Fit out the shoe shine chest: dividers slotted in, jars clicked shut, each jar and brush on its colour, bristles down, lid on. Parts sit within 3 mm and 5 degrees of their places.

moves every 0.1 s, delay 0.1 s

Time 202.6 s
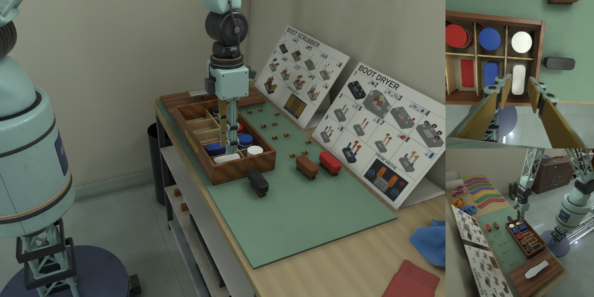C535 R508650482503600494527493404039e469454482

R531495499501519500500
R531497498502520499500
R530499499502519498500
R531500498501519498500
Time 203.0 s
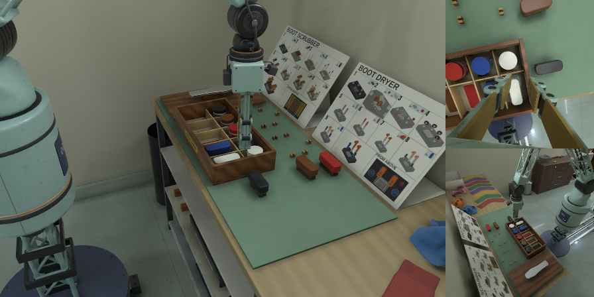C535 R521648481501600495498495400039e472457480

R530500498501519499500
R530500498501519499500
R531500498501518498500
R531500499501518498500
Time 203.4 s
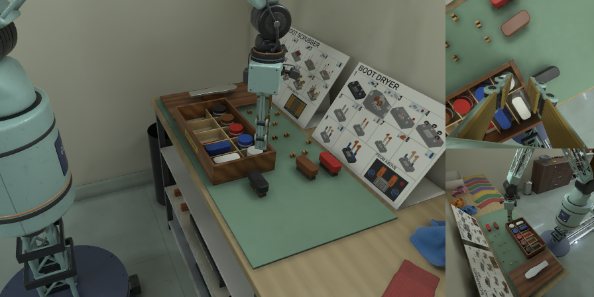C535 R534648481500600497469497405039e477461478

R530501498501519498500
R530501498501519498500
R530501499501519498500
R530503498501519499500
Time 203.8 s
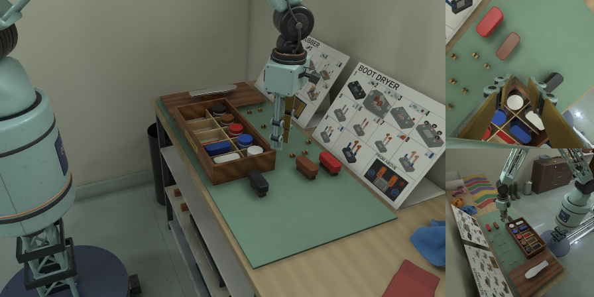C535 R548648480500600498443498418039e482467477

R531505498501519499500
R530506498501519499500
R528510499501518498500
R524513499501517498500
